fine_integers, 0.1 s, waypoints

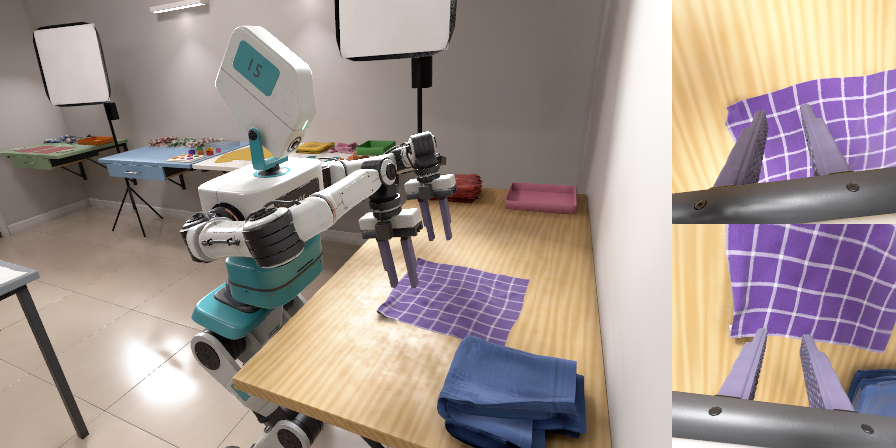R 445 -49 877, 20 0 -98, 98 -1 20, 38. L 452 223 876, 20 -1 -98, 98 -4 20, 39. Base. Camera 741 -829 1369, -47 80 -38, 87 48 -8
44490,-4904,87703,21250,21074,2202,3846,45152,22283,87624,21534,20673,2096,3870,0,0,0

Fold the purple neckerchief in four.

45853,-4837,87543,21462,21233,1902,3770,46684,22195,87512,21689,20848,1795,3870,-3,-8,-1
